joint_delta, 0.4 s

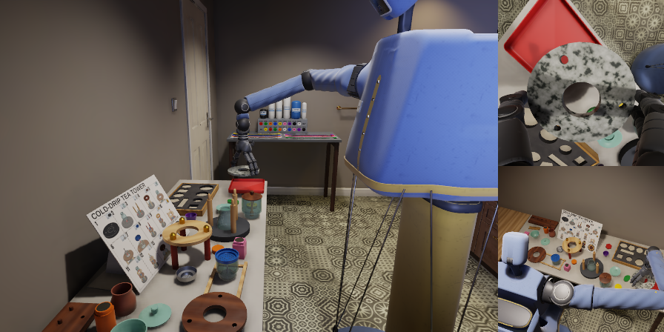R joints 104 79 -123 103 -71 -1 -18, 593 -656 156, 0 1 -100, -65 76 1, 152, tips 0 -101 171, 15 99 172, -15 99 172. Torso joints 781. Base. Camera 517 1047 661, 2 -96 -27, -100 -2 -1

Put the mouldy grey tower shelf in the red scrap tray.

R466528507410526512378500t500519508i500484507m500486506 B500500500
